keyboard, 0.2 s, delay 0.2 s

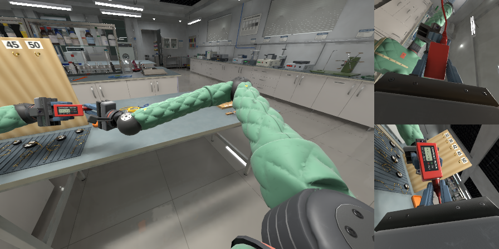R -404 212 475, -93 -13 35, 19 -97 14, 18. L -460 206 443, 99 -12 -11, -6 -90 44, 45. Camera 419, 0 51 86, 100 -1 0

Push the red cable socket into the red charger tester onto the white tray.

R> d3 w2 e1 x18 L> a4 s2 e1 x10
